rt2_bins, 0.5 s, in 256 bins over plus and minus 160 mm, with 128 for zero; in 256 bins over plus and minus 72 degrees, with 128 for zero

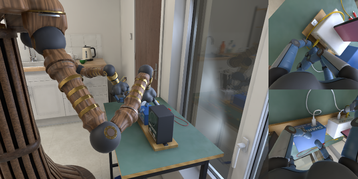R 566 -287 902, 25 30 -92, 90 27 33, 22, tips 0 -21 163, 146 0 157, 0 20 163, -145 0 158. L 587 -66 860, 41 -16 -90, 83 -33 44, 0, tips 0 -33 118, 23 0 179, 0 5 155, -21 0 178. Base. Camera -67 -1021 1369, 57 75 -33, 80 -60 0

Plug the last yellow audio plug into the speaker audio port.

0 177 129 160 110 119 163 233 128 130 127 129 128 128 128 128 127 127 128 127 99 161 182 115 133 145 255 128 129 127 128 128 128 128 128 128 128 128 128 128 128 128
